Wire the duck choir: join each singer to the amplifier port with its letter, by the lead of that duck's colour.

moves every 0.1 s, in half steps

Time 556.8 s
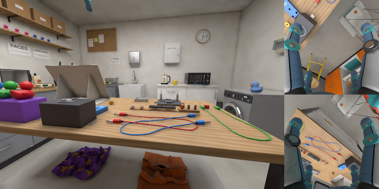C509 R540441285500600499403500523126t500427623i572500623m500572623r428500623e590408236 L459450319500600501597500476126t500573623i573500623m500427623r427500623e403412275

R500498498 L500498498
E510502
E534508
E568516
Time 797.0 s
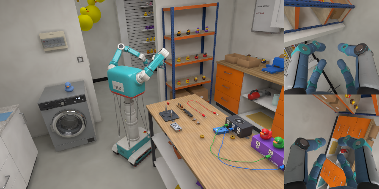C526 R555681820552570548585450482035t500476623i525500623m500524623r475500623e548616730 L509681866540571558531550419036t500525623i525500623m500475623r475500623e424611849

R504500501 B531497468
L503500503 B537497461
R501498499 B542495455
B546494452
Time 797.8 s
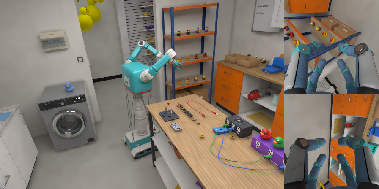C526 R607681796566571525572450451035t500476623i525500623m500524623r475500623e566616715 L581681855559571539498550413036t500525623i525500623m500475623r475500623e496611871

R501498498 B556485441
B555483445
B554481447
B551479450
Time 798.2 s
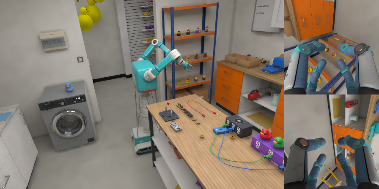C526 R632681773570571509558450436035t500476623i525500623m500524623r475500623e573616704 L621681837566571524478550416036t500525623i525500623m500475623r475500623e542611872

B548477455
B544475463
B540474470
B535472477
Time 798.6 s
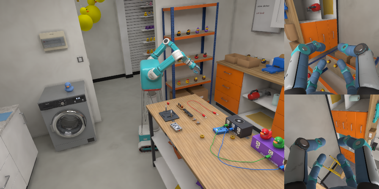C526 R648681751571571496546450426035t500476623i525500623m500524623r475500623e577616694 L649682816570571511462550422036t500525623i525500623m500475623r475500623e577611865

B530471485
L494496500 B525470495
L494496502 B518469506
R496496502 B511468515
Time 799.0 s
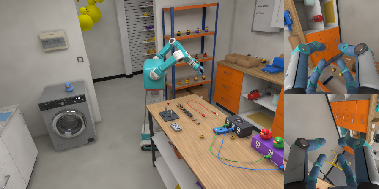C526 R655681740570571490539450422035t500476623i525500623m500524623r475500623e579616689 L661682805570571506456550425036t500525623i525500623m500475623r475500623e593611860

B507468515
B505469502
B506469487
L500498498 B508469472
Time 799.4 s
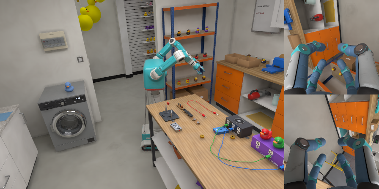C526 R655681740570571489539450422035t500476623i525500623m500524623r475500623e579616689 L661681804571571505456550425036t500525623i525500623m500475623r475500623e595611860

B510468469
B511467471
R500498500 B512465469
B512464464
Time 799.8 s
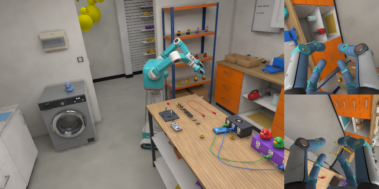C526 R650681720568571479526450417035t500476623i525500623m500524623r475500623e568616682 L667681783570571494445550433036t500525623i525500623m500475623r475500623e610611848

L499498496 B513462458
B514460452
B515459448
B515457444
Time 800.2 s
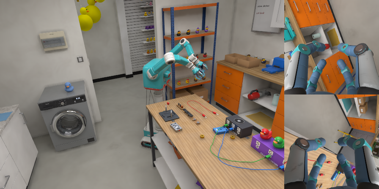C526 R641681696562571466509450414035t500476623i525500623m500524623r475500623e553616675 L670681754568571480432550446036t500525623i525500623m500475623r475500623e627611829

R497498499 B515454442
L499498498 B515452440
B515450440
B515447440
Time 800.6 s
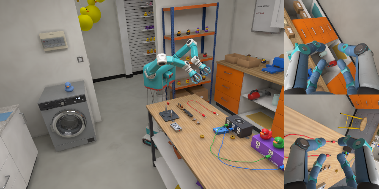C526 R624681670552571452488450414035t500476623i525500623m500524623r475500623e533616671 L666681720561571465421550463036t500525623i525500623m500475623r475500623e642611803

B515445442
B514442444
B513440447
B512438452
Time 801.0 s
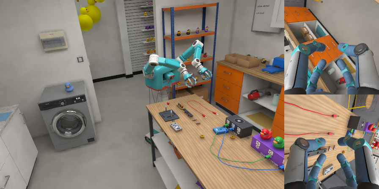C526 R603681649540571441469450419035t500476623i525500623m500524623r475500623e515616671 L656681688551571451415550482036t500525623i525500623m500475623r475500623e652611775

B511435457
B510433462
B508431468
B506429476
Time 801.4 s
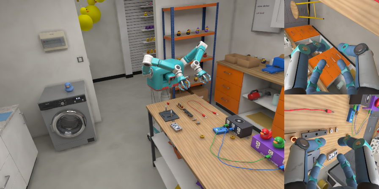C526 R584681636528571435455450426035t500476623i525500623m500524623r475500623e502616674 L643681665542571443413550498036t500525623i525500623m500475623r475500623e655611751

R500496500 B505427484
B503426491
B501424499
R500496504 L500496504 B499423508
